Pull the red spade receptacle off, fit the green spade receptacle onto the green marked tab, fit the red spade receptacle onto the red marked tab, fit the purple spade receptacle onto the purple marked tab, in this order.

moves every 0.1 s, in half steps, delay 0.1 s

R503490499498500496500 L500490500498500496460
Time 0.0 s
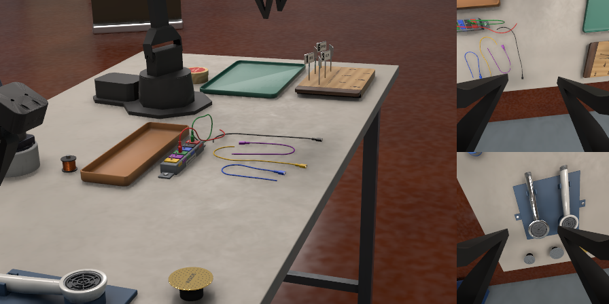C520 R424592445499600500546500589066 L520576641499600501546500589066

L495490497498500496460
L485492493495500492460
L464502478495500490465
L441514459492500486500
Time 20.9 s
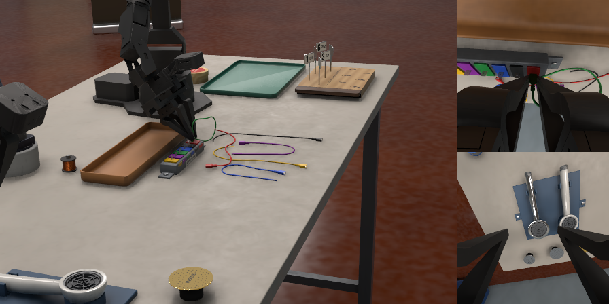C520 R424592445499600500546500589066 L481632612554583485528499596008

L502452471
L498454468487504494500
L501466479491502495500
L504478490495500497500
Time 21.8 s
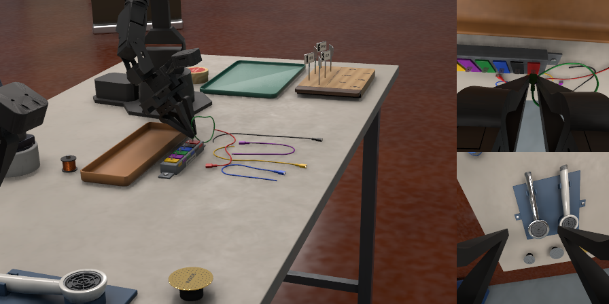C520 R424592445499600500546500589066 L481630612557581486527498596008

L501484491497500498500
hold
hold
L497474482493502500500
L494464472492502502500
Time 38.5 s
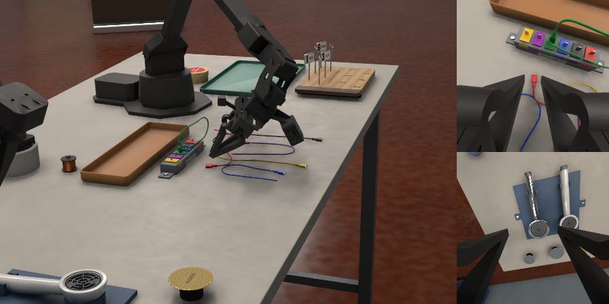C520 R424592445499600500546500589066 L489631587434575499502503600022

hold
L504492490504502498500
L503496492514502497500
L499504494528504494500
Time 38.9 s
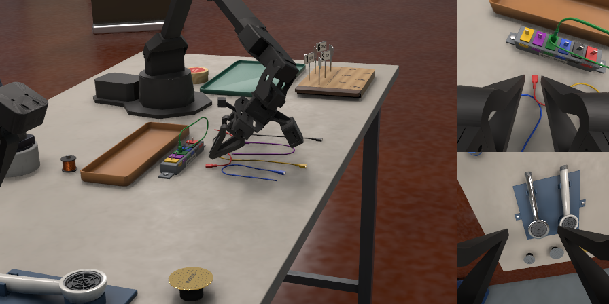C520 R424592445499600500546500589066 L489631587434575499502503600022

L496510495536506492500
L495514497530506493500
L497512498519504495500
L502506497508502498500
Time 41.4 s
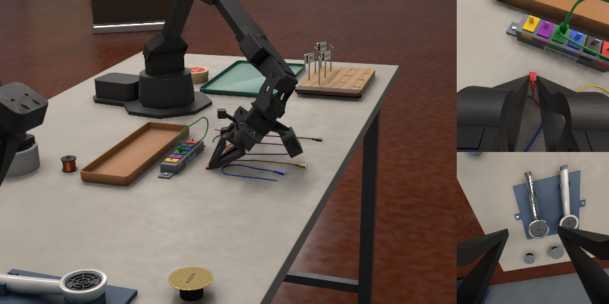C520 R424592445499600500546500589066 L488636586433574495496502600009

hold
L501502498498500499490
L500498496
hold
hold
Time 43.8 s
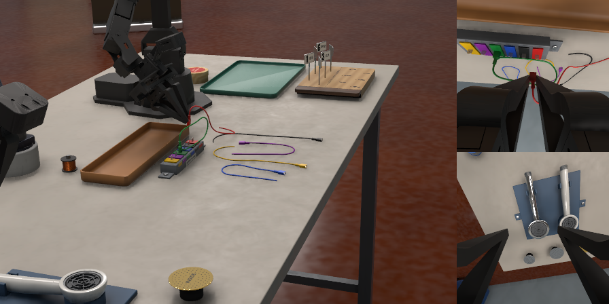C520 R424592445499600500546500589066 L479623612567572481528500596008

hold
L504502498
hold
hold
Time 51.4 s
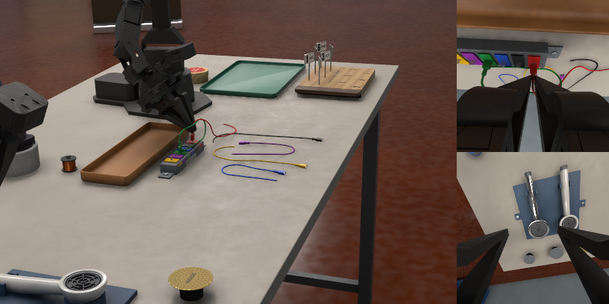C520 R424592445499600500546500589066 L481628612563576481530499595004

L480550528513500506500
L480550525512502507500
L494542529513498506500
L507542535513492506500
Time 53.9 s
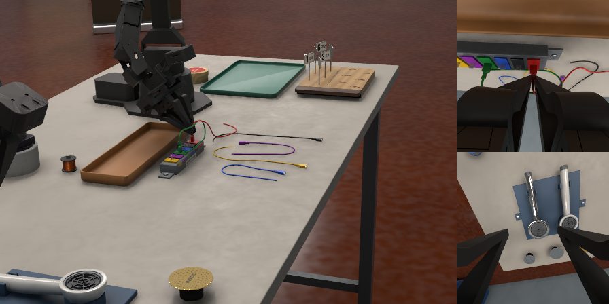C520 R424592445499600500546500589066 L481629612563575480531499595007

hold
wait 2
L500478496495498504504
L497466498495498511500
L496450500497496531500
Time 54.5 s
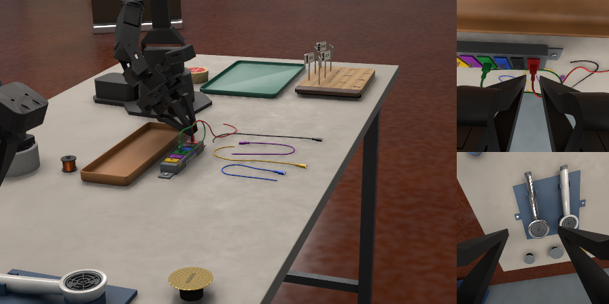C520 R424592445499600500546500589066 L481629613562576481531499595020

L497440501499494551500
L511442502502488569500
L524448503503484582500
L540462504505480590500
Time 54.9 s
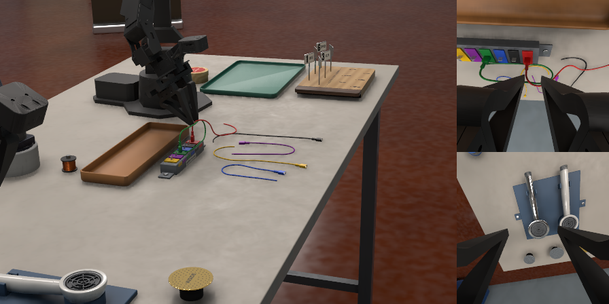C520 R424592445499600500546500589066 L481623615545588486530500595021

L553474505508478597500
L564484502509478600500
L572496502511478601500
L578508499509478600500
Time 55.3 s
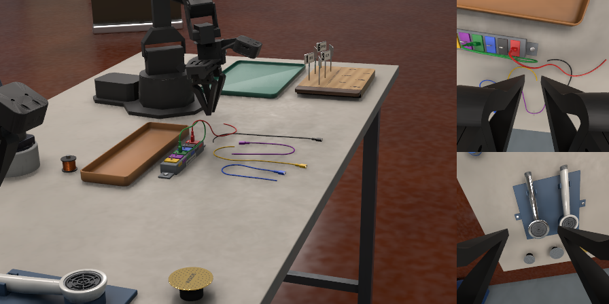C520 R424592445499600500546500589066 L489621617496600496521505598021

L578520499509480592500
L567534499506484577500
L552542497505488557500
L532538494502494534500
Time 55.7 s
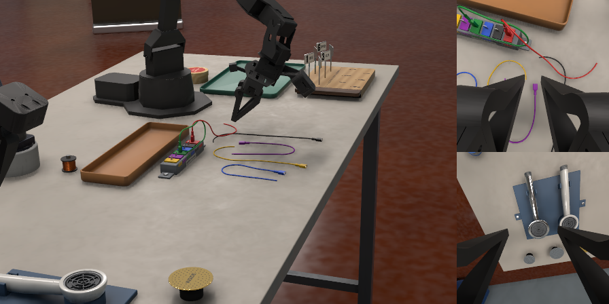C520 R424592445499600500546500589066 L501625619447585500508505600021

L519528493
L511512493
hold
hold
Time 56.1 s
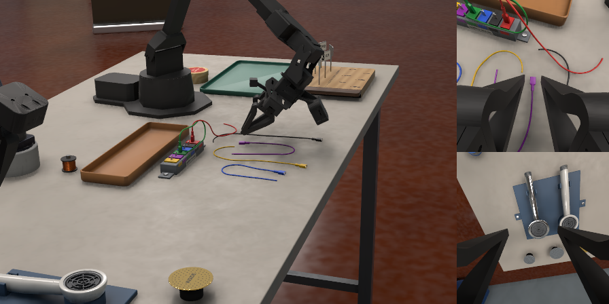C520 R424592445499600500546500589066 L504631619434575500504504600021

hold
L507500493497498498500
L507508493
L509516494498498499500
L508522495
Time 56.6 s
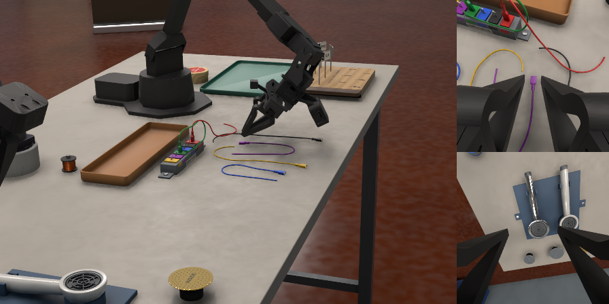C520 R424592445499600500546500589066 L504632619434575500504504600021

L505522496
L505518496
L505510496498498499500
L502506497
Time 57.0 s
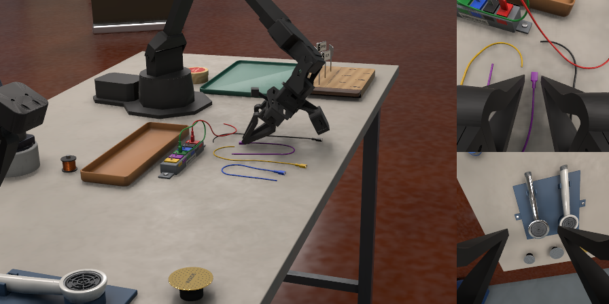C520 R424592445499600500546500589066 L504636619434575500504503600021

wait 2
L505488496497500498500
L506476494495500497500
L503468495
L500464496495502497500
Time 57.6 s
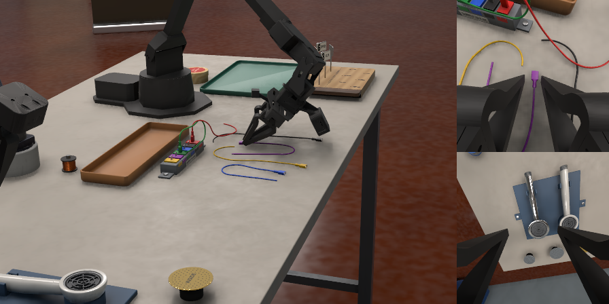C520 R424592445499600500546500589066 L505636618434575500503503600021

L500464496
hold
hold
hold
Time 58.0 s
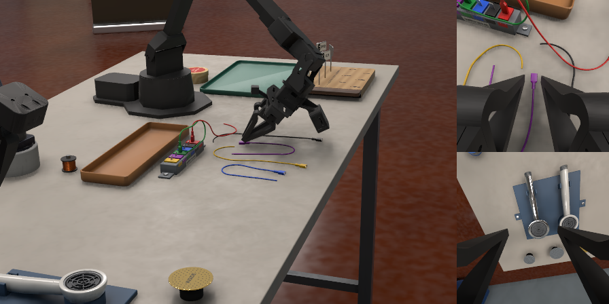C520 R424592445499600500546500589066 L504635619434575500504504600021

hold
L500490496498500496500
L498502496499500497500
L497510498
L497516498
L496514500
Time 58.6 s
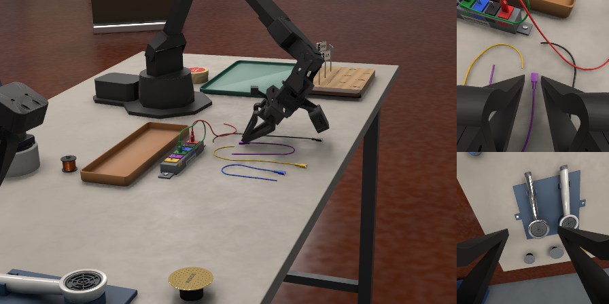C520 R424592445499600500546500589066 L504636619434575500504504600021

L498510499
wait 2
L499502497498500499478
L499500494
L498500492497500498500
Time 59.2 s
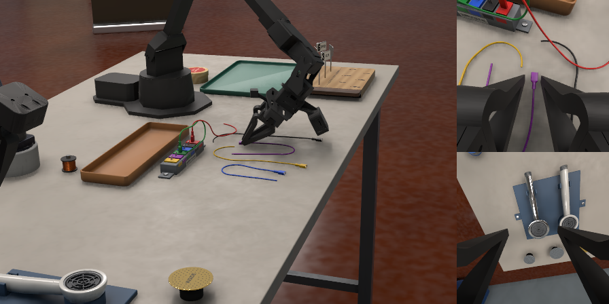C520 R424592445499600500546500589066 L504637619434575500503503600017

hold
L498500492497500498500
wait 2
L498480492496500495500
L497458493495500492500
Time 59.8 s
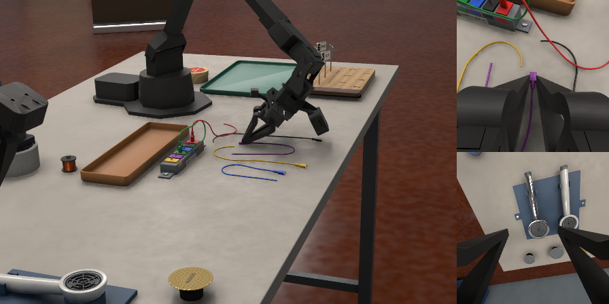C520 R424592445499600500546500589066 L504636619434575499502503600008

L492428490494502487500
L487398487493504481500
L472378480491506466500
L457368471487506449500
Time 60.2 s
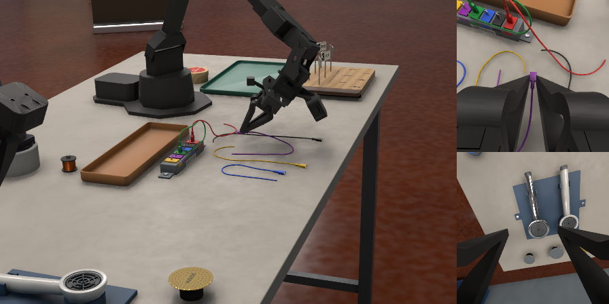C520 R424592445499600500546500589066 L503628618438579499503504600008

L436372458484510431500
L419384448482512416500
L406406442481514406500
L402428437479514397500
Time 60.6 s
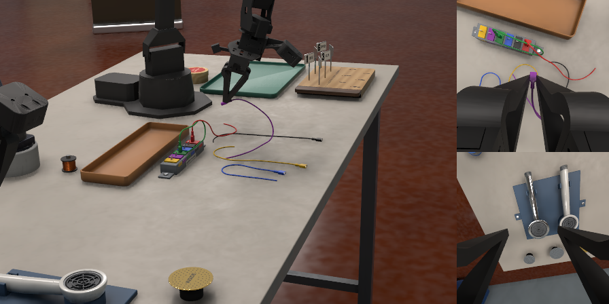C520 R424592445499600500546500589066 L493611612470595496509506599008

L406460435478514395500
L416490434478516395500
L432530435482518397500
L448560435485518403500
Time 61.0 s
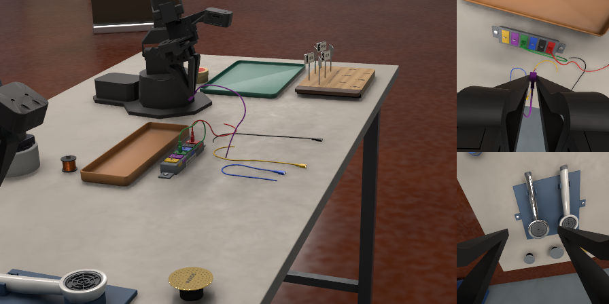C520 R424592445499600500546500589066 L478607602526596489517507598008

L467576447488516420500
L480570460492514441500
L495552474494510464500
L503542483497506479500
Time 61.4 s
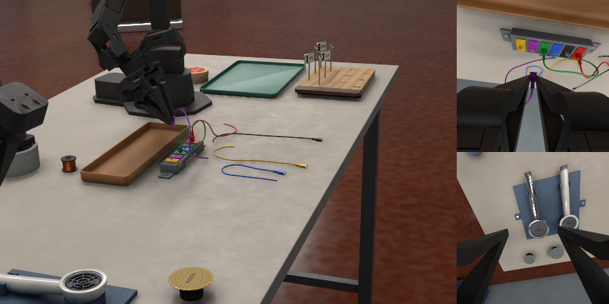C520 R424592445499600500546500589066 L472619594561577481525504597008

L507532488
L508528491
L504522493
L505514496
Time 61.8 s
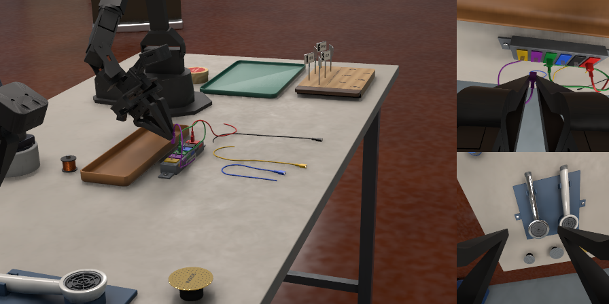C520 R424592445499600500546500589066 L472625593566573479527503596008

L507506497
hold
hold
hold
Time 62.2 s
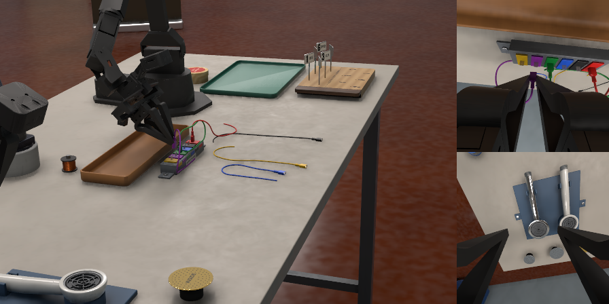C520 R424592445499600500546500589066 L473627592566572479527503596008

L501498498
hold
L504502500501500498500
L507504500
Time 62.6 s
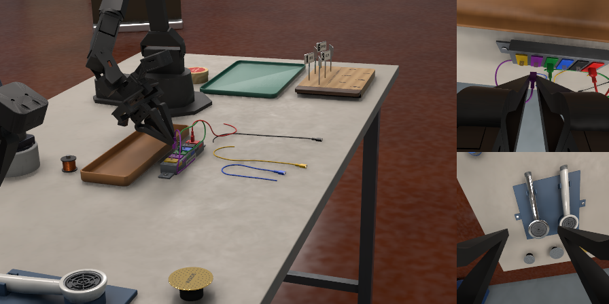C520 R424592445499600500546500589066 L473627592566572479527503596008

L509506501501498498500
L509504501501498498500
hold
L503498499
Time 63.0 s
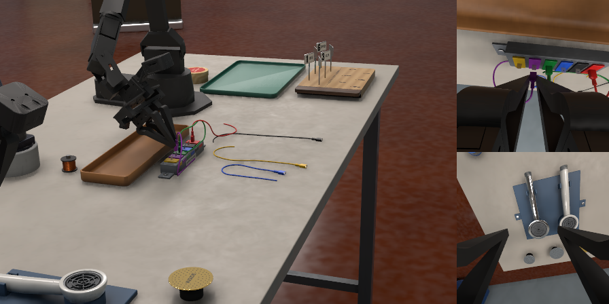C520 R424592445499600500546500589066 L474628593566572481526502596008

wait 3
L503498499
hold
L503500499
L503500499501500498500
L503502499
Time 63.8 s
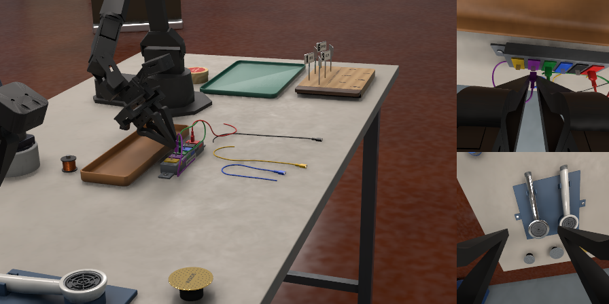C520 R424592445499600500546500589066 L474629593566572481526501597008

L503506502503500499500
L502506504
L503508507
hold
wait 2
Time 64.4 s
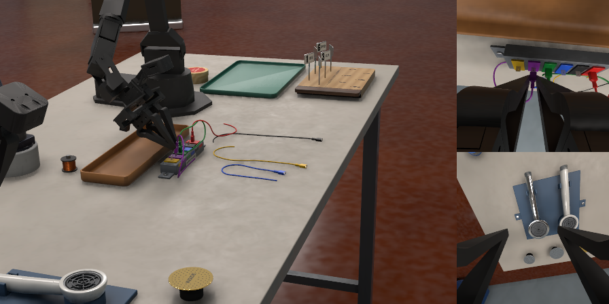C520 R424592445499600500546500589066 L474629593567572481527501596008

L499516509504500500500
L497522512506500501500
L495528516
L493532519508500503500
hold
L493532519510498504500
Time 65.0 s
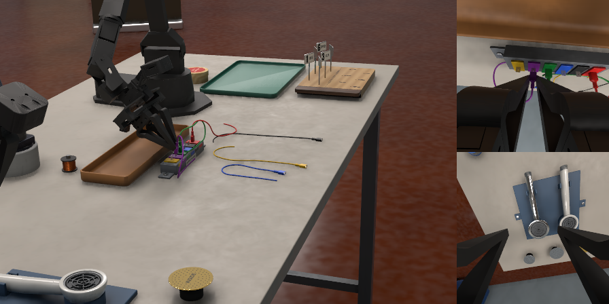C520 R424592445499600500546500589066 L474630593567571480527501596008

hold
hold
L499512509503498502500
L503494499497500501500
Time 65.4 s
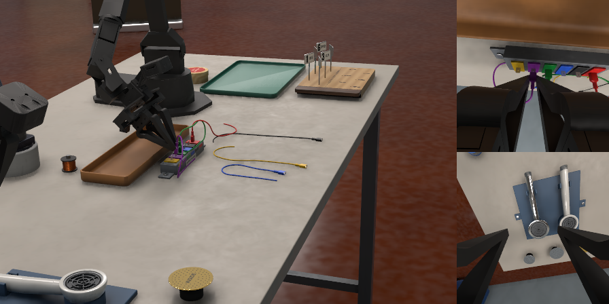C520 R424592445499600500546500589066 L474630593567571480528500596008

L504490498
L504488498496500500500
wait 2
L499484497494500501509
L495480497
L495480497493500503500
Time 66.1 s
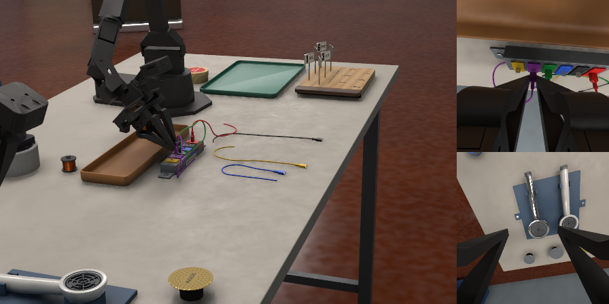C520 R424592445499600500546500589066 L474630593567571480528501596009

hold
L495480497
hold
L495480497494500501509
